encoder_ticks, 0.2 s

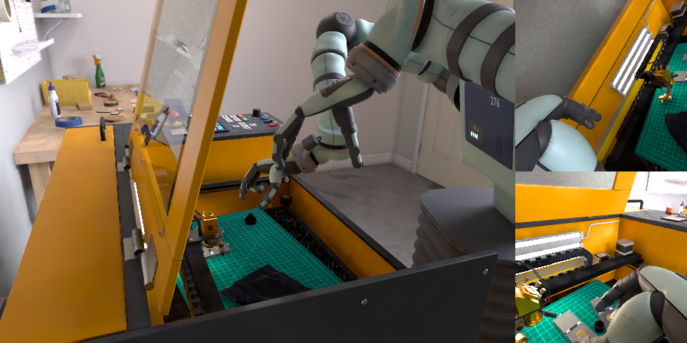R joints 119 27 -114 105 -165 81 -22, 562 47 119, 45 52 -73, 79 -61 5, 20, tips 13 17 104, 13 62 105, 5 37 63. L joints 71 89 -30 128 113 -105 91, 462 270 282, 0 0 -100, -100 0 0, 81, tips 13 10 103, 18 -89 104, 3 -90 105. Torso joints 191. Camera 521 774 459, 4 -93 -36, -100 -4 0
3400,2350,747,3244,175,2969,1795,20,13,17,104,13,62,105,5,37,63,2856,3061,1704,3505,3334,858,3087,81,13,10,103,18,-89,104,3,-90,105,191

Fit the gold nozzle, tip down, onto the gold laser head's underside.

3397,2217,681,3140,186,2967,1970,20,13,17,104,13,62,105,5,37,63,2854,3059,1703,3505,3332,859,3087,81,13,10,103,18,-89,104,3,-90,105,192
